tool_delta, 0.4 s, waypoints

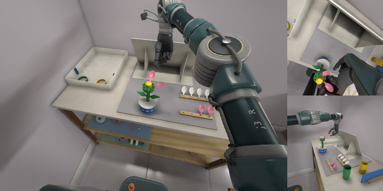R 62 337 460, -25 60 -76, 27 79 54, 9, tips 15 30 124, 15 64 125, 7 44 74, -10 41 65, -22 39 59. Base. Camera 579, 0 78 63, 100 0 0

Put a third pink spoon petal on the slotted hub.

R376569545501495491499t500501500i500500500m500500500r500500500l501500499 B500500500
